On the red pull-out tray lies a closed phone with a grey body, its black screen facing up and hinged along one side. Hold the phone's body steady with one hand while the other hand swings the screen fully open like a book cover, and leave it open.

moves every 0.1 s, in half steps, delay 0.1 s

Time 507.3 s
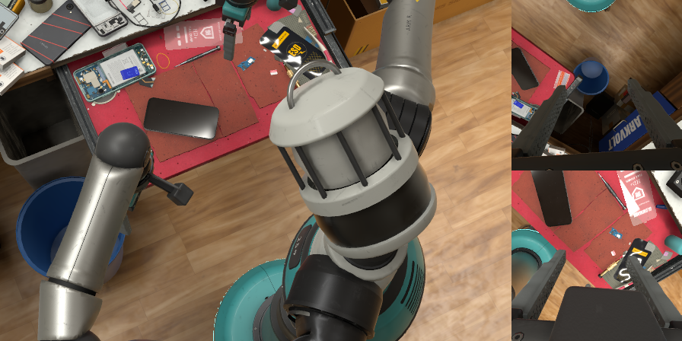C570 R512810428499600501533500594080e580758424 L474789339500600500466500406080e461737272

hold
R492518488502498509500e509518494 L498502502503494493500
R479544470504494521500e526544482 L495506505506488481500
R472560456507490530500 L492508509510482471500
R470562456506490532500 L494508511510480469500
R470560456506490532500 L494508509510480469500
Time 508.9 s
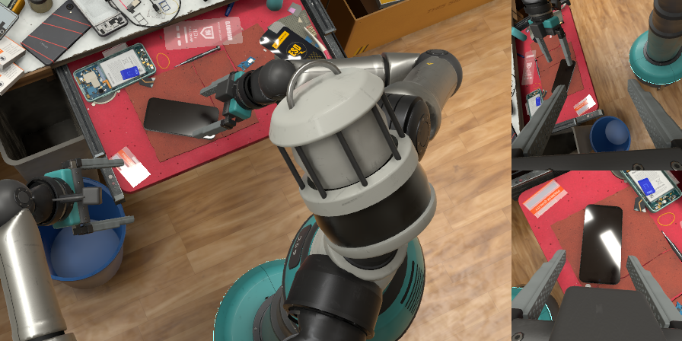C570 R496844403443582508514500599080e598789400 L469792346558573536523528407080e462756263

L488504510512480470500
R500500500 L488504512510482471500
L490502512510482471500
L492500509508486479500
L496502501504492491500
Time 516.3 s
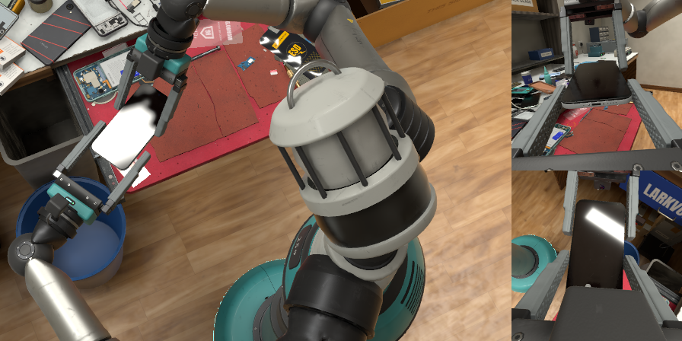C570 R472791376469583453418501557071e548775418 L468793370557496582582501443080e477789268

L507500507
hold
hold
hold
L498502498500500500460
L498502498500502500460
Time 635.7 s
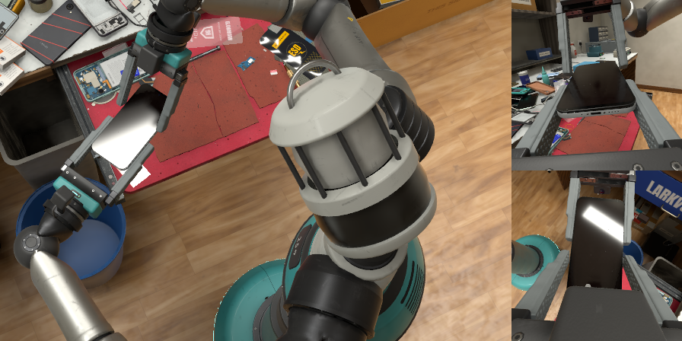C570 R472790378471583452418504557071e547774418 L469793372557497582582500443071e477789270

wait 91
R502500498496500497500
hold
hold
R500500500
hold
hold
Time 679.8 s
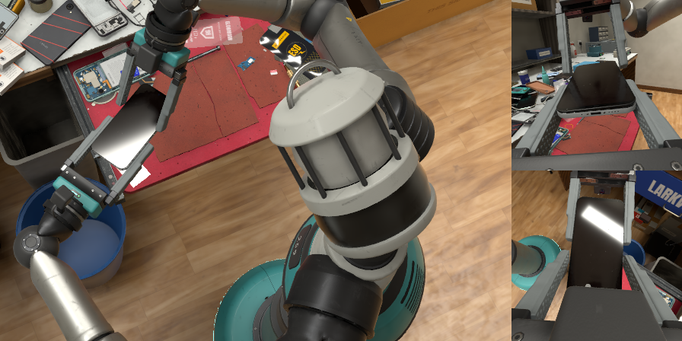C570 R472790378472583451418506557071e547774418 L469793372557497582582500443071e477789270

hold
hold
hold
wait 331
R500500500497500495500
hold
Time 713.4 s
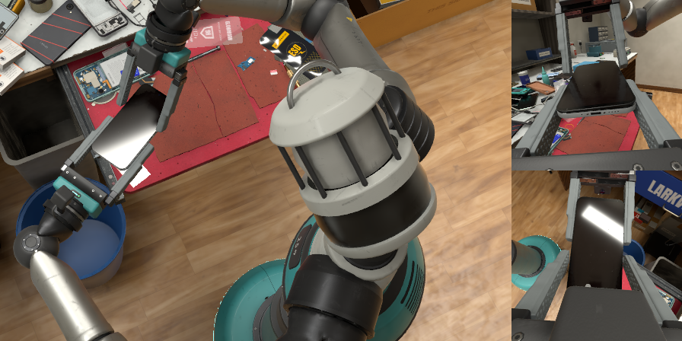C570 R472790378472583451418506557071e547774418 L469793372557497582582500443071e477789270

R502500498498500498500
R502500498
hold
hold
hold
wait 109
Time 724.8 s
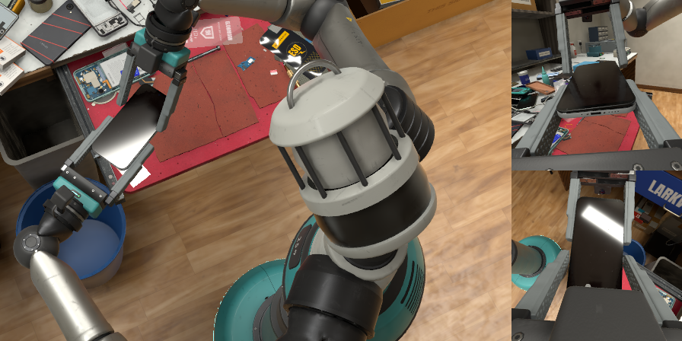C570 R472790378473583451418507557071e547774418 L469793372557497582582500443071e477789270

hold
hold
hold
hold
hold
hold
hold
hold
hold
hold
hold
hold
hold
hold
hold
hold
hold
hold
hold
hold
hold
hold
hold
hold
hold
hold
hold
hold
hold
hold
hold
hold
hold
hold
hold
hold
hold
hold
hold
hold
hold
hold
hold
hold
hold
hold
hold
hold
hold
hold
hold
hold
hold
hold
hold
hold
hold
hold
hold
hold
hold
hold
hold
hold
hold
hold
hold
hold
hold
hold
hold
hold
hold
hold
hold
hold
hold
hold
hold
hold
hold
hold
hold
hold
hold
hold
hold
hold
hold
hold
hold
hold
hold
hold
hold
hold
hold
hold
hold
hold
hold
hold
hold
hold
hold
hold
hold
hold
hold
hold
hold
hold
hold
hold
hold
hold
hold
hold
hold
hold
hold
hold
hold
hold
hold
hold
hold
hold
hold
hold
hold
hold
hold
hold
hold
hold
hold
hold
hold
hold
hold
hold
hold
R502500498497500495500
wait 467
R502502498497498495500
hold
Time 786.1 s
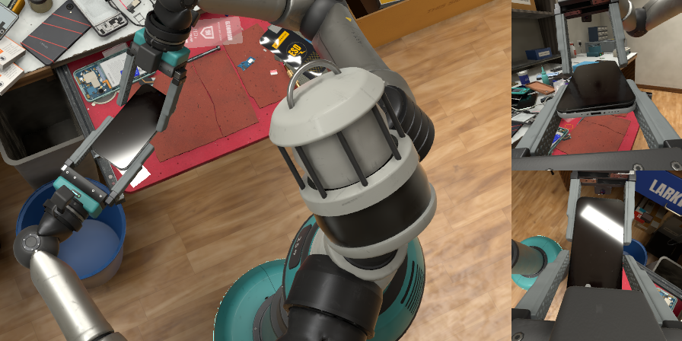C570 R473790378473583451418508557071e546774418 L469793372557497582582500442071e477789270

R502500498
R502500498
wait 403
R502500498497500495500
hold
hold
hold
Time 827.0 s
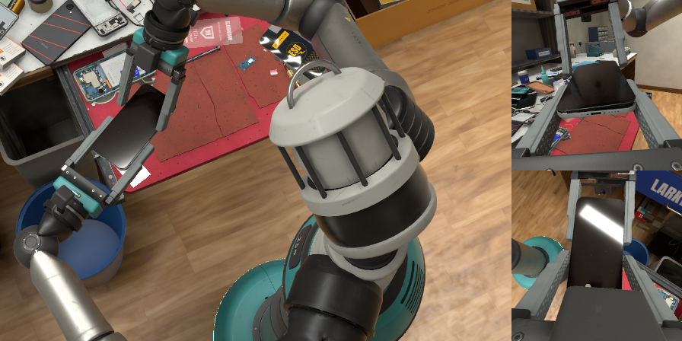C570 R473790378474583450419509557071e546774418 L469793372557497582582500442071e477789270

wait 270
R502502498
hold
hold
hold
hold
hold
hold
hold
hold
hold
hold
hold
hold
hold
hold
hold
hold
hold
hold
hold
hold
hold
hold
hold
hold
hold
hold
hold
hold
hold
hold
hold
hold
hold
hold
hold
hold
hold
hold
hold
hold
hold
hold
hold
hold
hold
hold
hold
hold
hold
hold
hold
hold
hold
hold
hold
hold
hold
hold
hold
hold
hold
hold
hold
hold
hold
hold
hold
hold
hold
hold
hold
hold
hold
hold
hold
hold
hold
hold
hold
hold
hold
hold
hold
hold
hold
hold
hold
hold
hold
hold
hold
hold
hold
hold
hold
hold
hold
hold
hold
hold
hold
hold
hold
hold
hold
hold
hold
hold
hold
hold
hold
R502500498497498495500
hold
hold
hold
hold
hold
hold
hold
hold
hold
hold
R502502498
hold
hold
hold
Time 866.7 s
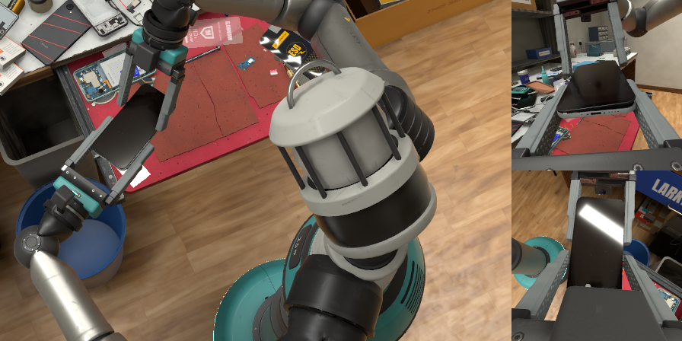C570 R472790378475582449418510557071e546774418 L469794372557497582582500443071e477789270

hold
hold
hold
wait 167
R502502498497500495507
R502504498492500490500
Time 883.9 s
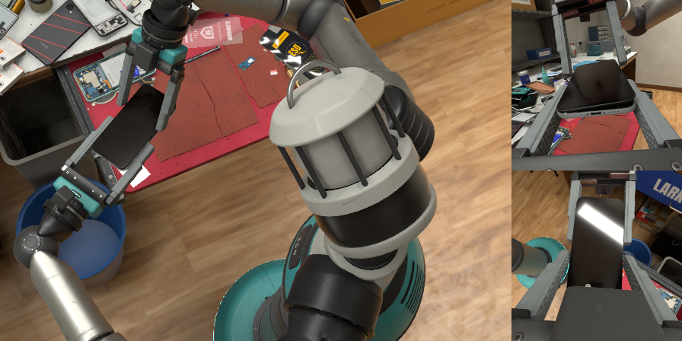C570 R473790378476582449419511557071e545774418 L469794372557497582582501443071e477789270

R498502502489500484500
R495500503487500481500
R491498504488500479500e471488494
R491498506488502479508e472480499
R490498508489502482500e478480500
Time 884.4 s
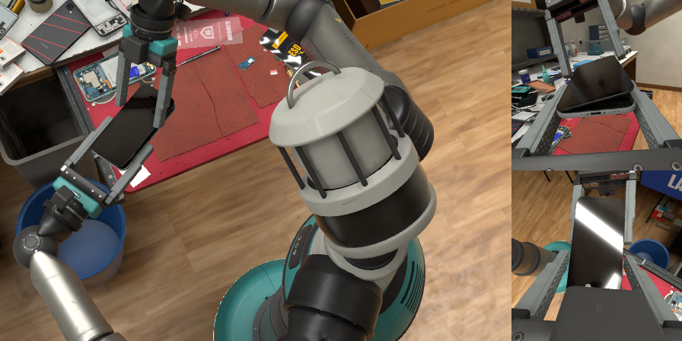C570 R472789378486579440421528554072e540773416 L469794372557498582582501443071e477789270

R492498509492502486500e484484501
R492494509e491482504
R490492508502504500500e497484506
R490488510503504505500
R488484510504504511500
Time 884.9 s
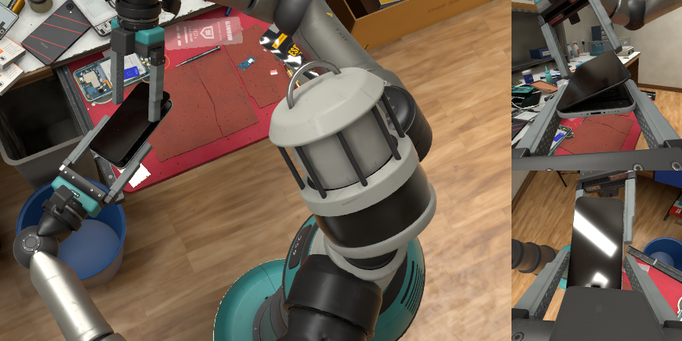C570 R470788379495576435424539552073e536768417 L468793372555497583583501445071e477789269

R485482513503506515500
R485482513503504517500
R488490510502504511500
hold
hold
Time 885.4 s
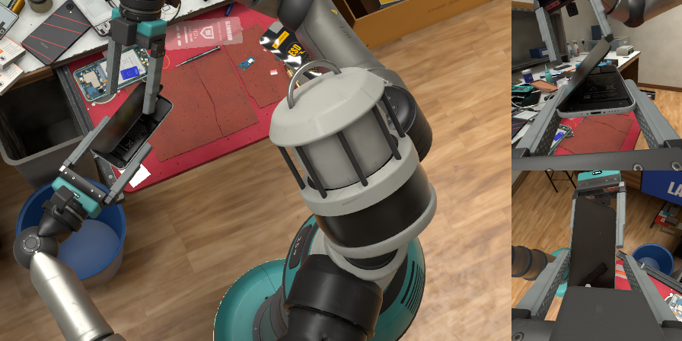C570 R468783381486576436422531554071e538767418 L469794372556497583583501444071e477789269

R500500500500500500500 L500500500500500500500
hold
hold
hold
hold
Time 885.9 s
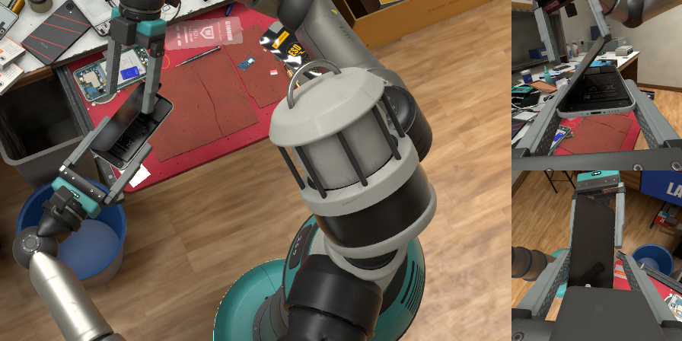C570 R468783380486575436422532554070e537767418 L468794372556497583583501444071e477789269

R490490508497502506500
R479480516492506509500
R476480520488506508500
R477486516483506503500
R479490516480506500500
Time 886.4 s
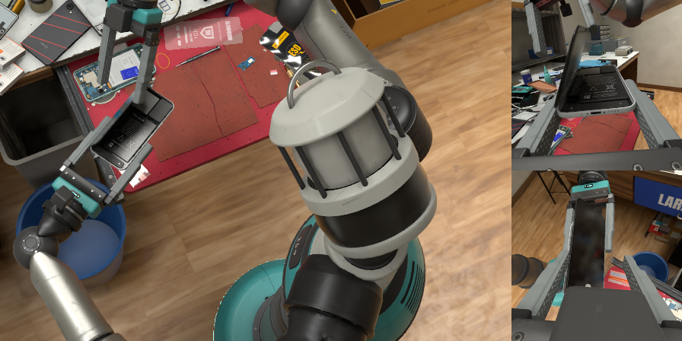C570 R464780384480570431422531555070e537767418 L469794372556497583583501444071e477789270

R479494516480508500500
R479498516480508500500
R477500516481508503500
R477502516484508501500
R481504515484506501500
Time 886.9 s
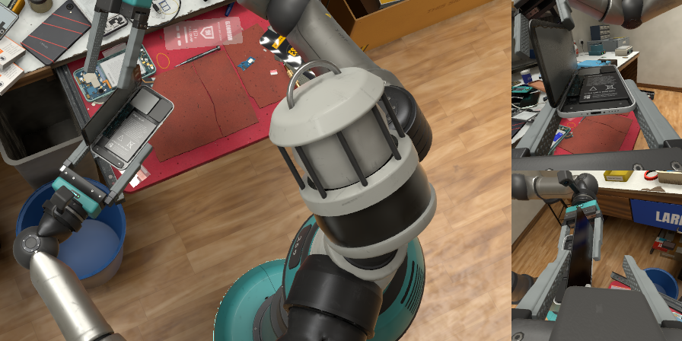C570 R458779388474556421426541553070e534768416 L469794372556497583583501444071e477789269

R493506517487504502500
R509506518493504503497
R531498508
R545494498500502502497
R538498501500500500497
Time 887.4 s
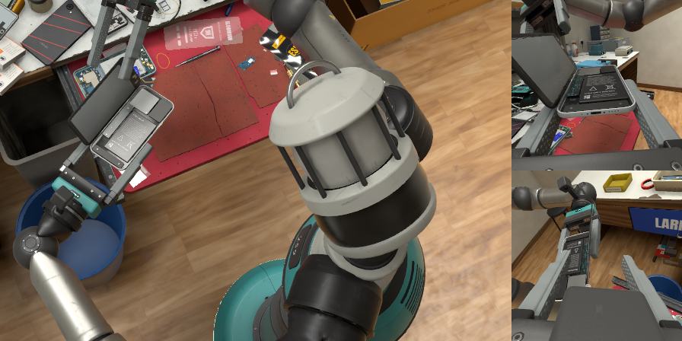C570 R461779391471549418427544552067e536770416 L469794372556497583583501444071e477789270

R523504508
R511504508498500500497
hold
R502500502500500500497
hold
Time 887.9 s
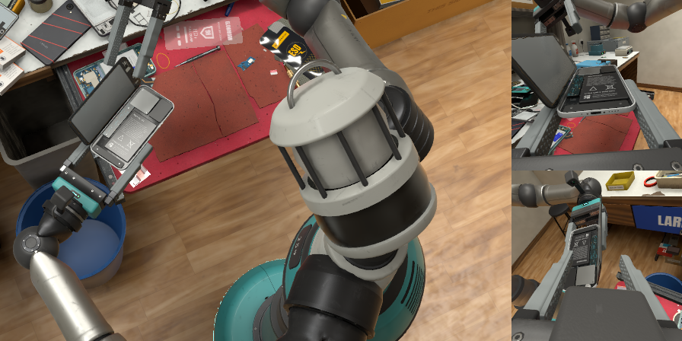C570 R465780393471548418427544552058e543771418 L469794372556497583583501444071e477789270

R500502500500500500497
hold
R500500500500500500497
hold
R500500500500500500497
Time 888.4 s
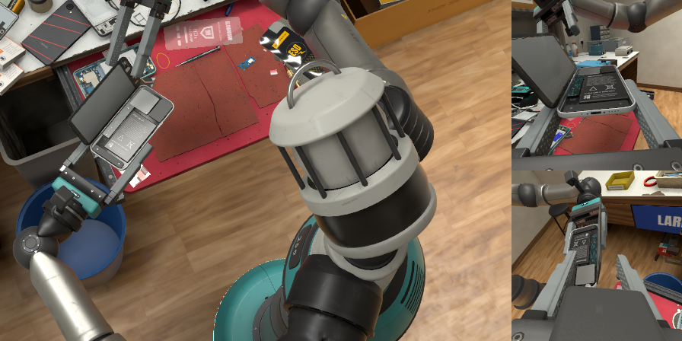C570 R465780393471549418427544552052e543771418 L469794372556497583583501444071e477789270

hold
R500500500500500500497
hold
R500500500500500500497
hold
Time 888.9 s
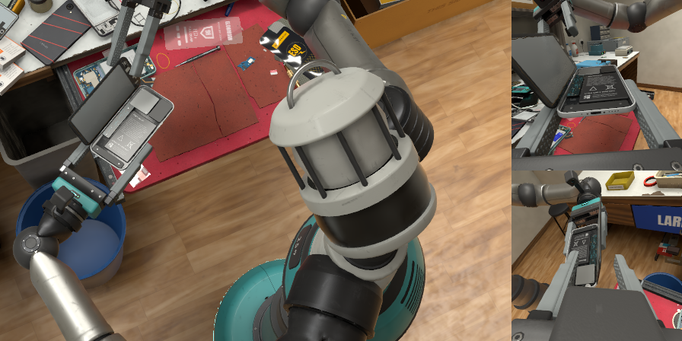C570 R465780393471549418427544552043e543771418 L469794372556497583583501444071e477789270

R500500500500500500497
hold
R500500500500500500497
hold
R500498500500500500497
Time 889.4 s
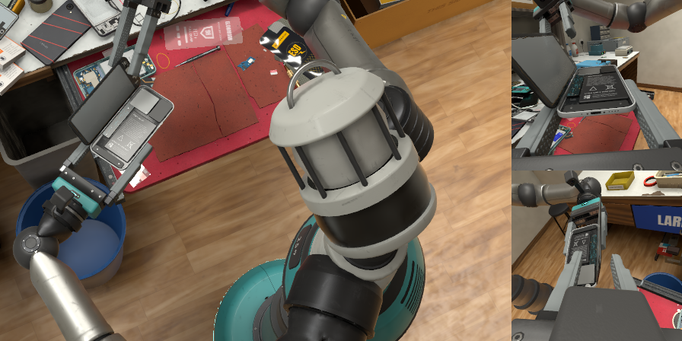C570 R465780393471549418427545552037e543771418 L469794372556497583583501444071e477789270

hold
R500500500500500500497
hold
R500500500500500500497
hold
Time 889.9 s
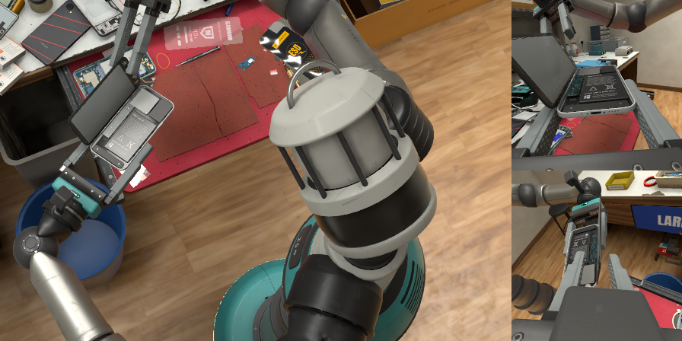C570 R465780393471549418427545552028e542771418 L469794372556497583583501444071e477789270

R500500498500500500497
hold
R500500500500500500497
hold
R500500500500500500497
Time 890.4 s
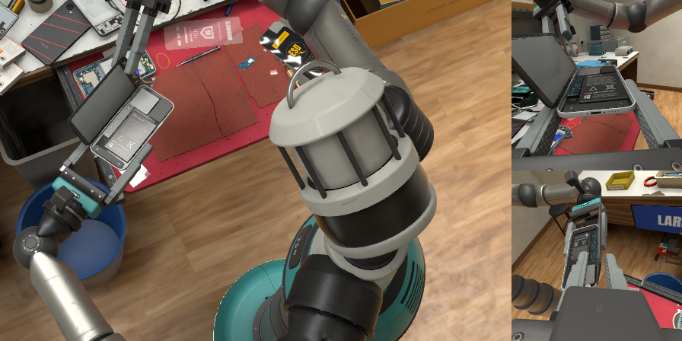C570 R465780393471549418427545552022e542771418 L469794372556497583583501444071e477789270

hold
R500500500500500500497
hold
R500500500500500500497
hold
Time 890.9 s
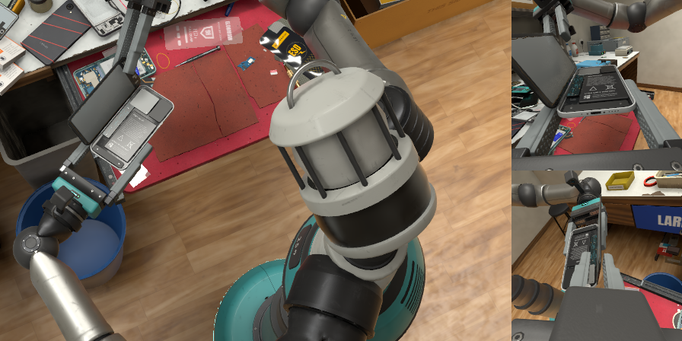C570 R465780393471549418427545552013e542771418 L469794372556497583583501444071e477789270

R500500500500500500497
hold
R502500500500500500497
hold
R500500500500500500497
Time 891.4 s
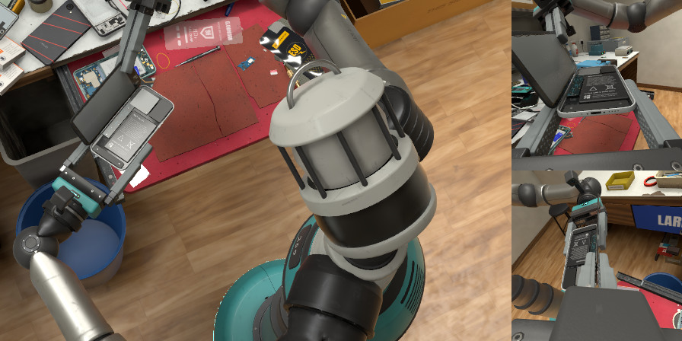C570 R465780393471549418427545552004e542771418 L469794372556497583583501444071e477789270

hold
hold
hold
hold
R502500498500500500507
hold
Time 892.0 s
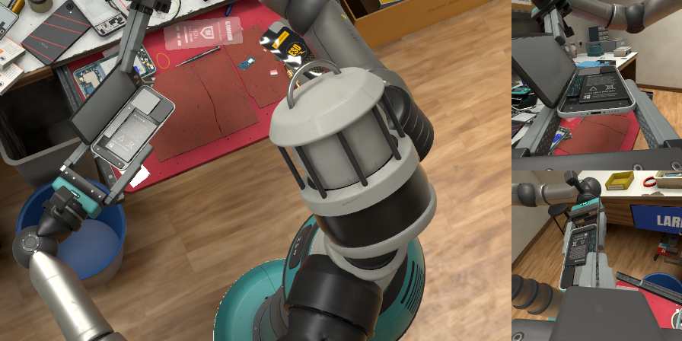C570 R465780393470549418427544552002e542771418 L469794372557497582582501443071e477789270

hold
hold
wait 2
R500500498498500498490 L498500502500498500510
hold
R500498500
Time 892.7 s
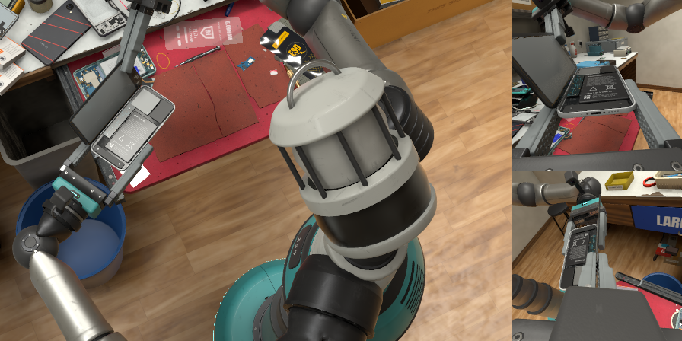C570 R465780393471549418427544552002e543771418 L469794372557497582582501443076e477789270

hold
hold
hold
hold
R510500512 L486500479
R520504524500504500500 L473500458
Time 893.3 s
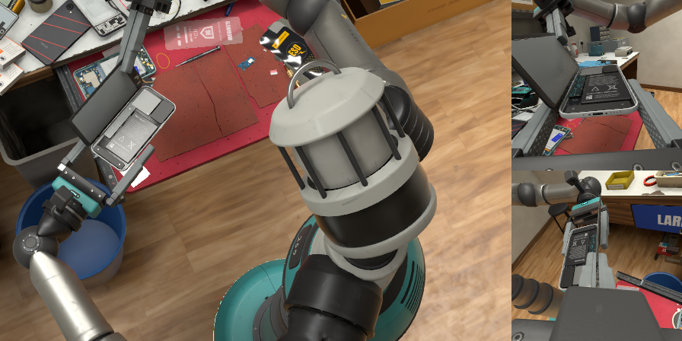C570 R465780393471549418427544552002e543771418 L469794372556497583583501444080e477789270

R525514529500510500500 L467500451
R528524526500516502500 L468500453
R530534526498522502500 L468500453
R532542524498528500500e590502509 L470500456
R534548523500532500500 L481500472
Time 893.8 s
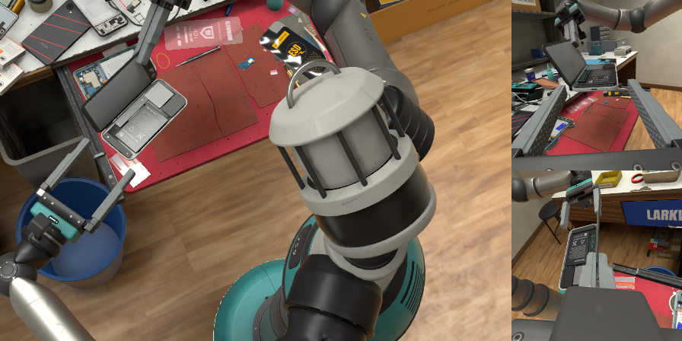C570 R472785400461549422433544561002e555773420 L460794360556497583583501444080e476787265

R534550523500532500500
R535550521500530500500e588478498
R531548518500530500500e577490490
R533548520498530500500e570520475
R534552523498532500500e568536462
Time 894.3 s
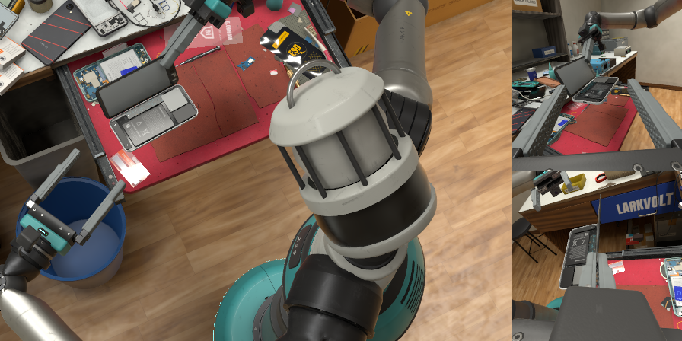C570 R480798406440549437454542578002e580769420 L458794356556497582583501444080e475786264

R536554525500534500500e567532458
R538552524500534500500e563528455
R538552524500532502500e558528452 L500500500
R536552525500532502500
R536552525500534500500
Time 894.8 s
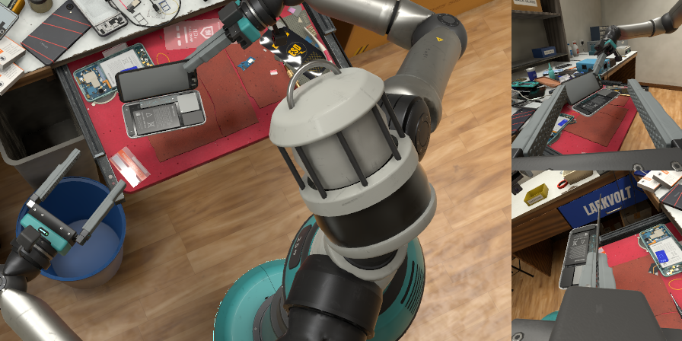C570 R490812412423549459480542588002e598778408 L458794357556497582583501444080e475787264

R536552523498534500500
R535552521498530502500
R529554518500524502500
R522556514500518500500
R515558509500514500500
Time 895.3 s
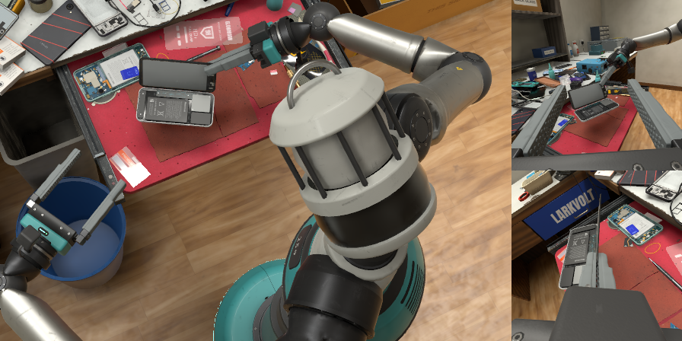C570 R499827418414548483506542591002e608784395 L458794357556497582583501444080e475786264

R507560503
R504562499
R500548500
R500530500
R500516500
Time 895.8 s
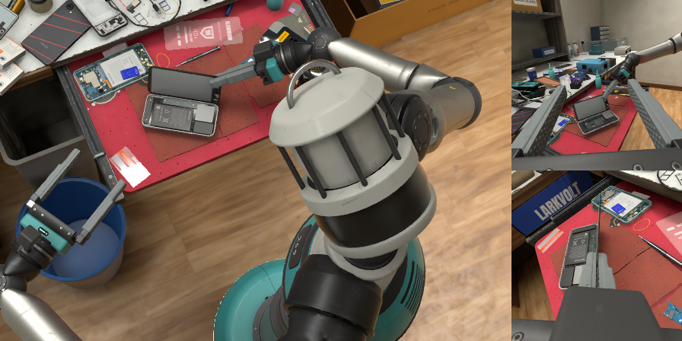C570 R502842420413548489512542590002e605793388 L458794357556497583583501444080e475786264

R500510500
R498506500
R500504500
R500504498
hold
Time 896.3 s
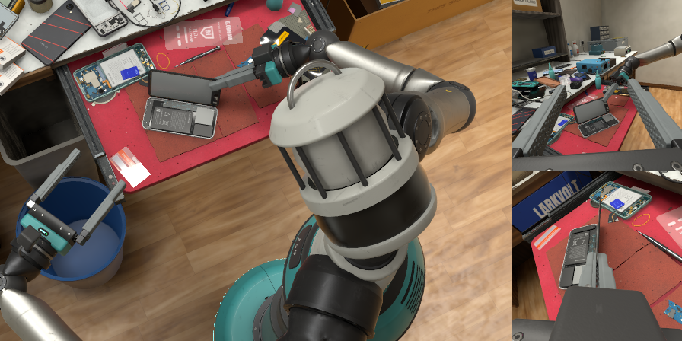C570 R502845420413548489512542590002e604794387 L458794356556497583583501444080e475786264

hold
R500504498500502500527
hold
hold
hold
hold
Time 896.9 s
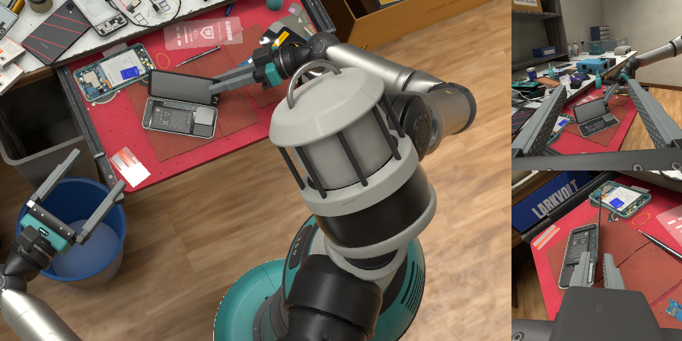C570 R502846420413548489512542590021e604794387 L458794357556497583583501444080e475787264

hold
R504496501
R516486503
R526474505e524476503
R532468504
